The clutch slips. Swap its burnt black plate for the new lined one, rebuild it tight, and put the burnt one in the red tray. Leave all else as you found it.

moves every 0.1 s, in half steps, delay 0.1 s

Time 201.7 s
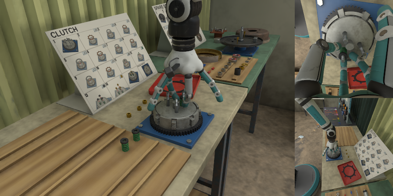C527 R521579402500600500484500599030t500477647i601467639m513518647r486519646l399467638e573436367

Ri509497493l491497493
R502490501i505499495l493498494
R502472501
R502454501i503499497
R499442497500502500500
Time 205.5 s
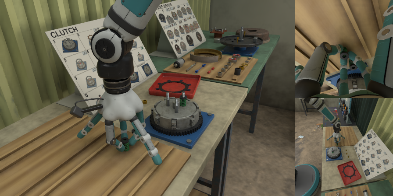C527 R481591370500600500549500587017t500484647i612464630m510513647r490513647l388464630e550455352

Rt500504497i500500499m497496497r502497497l501500501
Rt500508495i497501502m496494495r504494496l505501504
R502496501i494502505l506502505
R504482501i494502505l506502505
R507464504500498500500i496501503r504496497l506502505
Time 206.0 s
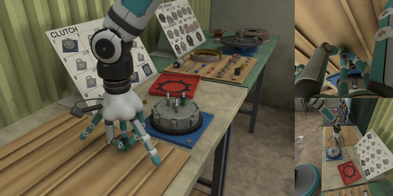C527 R480591370500600500549500587014t500485646i606466636m509512646r491512646l392465633e550455352

R521444521500494500500i498501502l506502505
R536434538500490500500l506502504
R553432558500486500500m496495497l506502504
R565438573500486500500i499500500l506502504
R573448581500486500500l507502504
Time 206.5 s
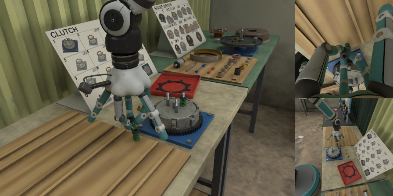C527 R487578377499600500543500590014t500485646i600468640m509512646r491512646l400468639e558444354

R575456582501486498500i498501501l507502504
R574466579501486498500i495502503
R568474571501486498500i494502503l504502502
R552486556500486500500
R534494538500490500500i496501502l502501501
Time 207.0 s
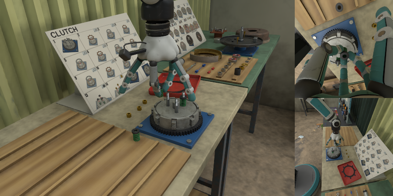C527 R506567398500600500530500595014t500486646i595469642m509512646r491512646l409470644e572434362

R517500518501494498500i496501502
hold
hold
hold
R503504499
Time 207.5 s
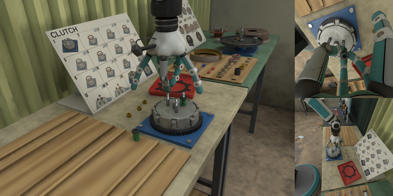C527 R510567403500600500525500597014t500486646i590471645m509512646r491512646l410471645e574434364

R504512499
R504518499
R504522499
R504524499
R504524499
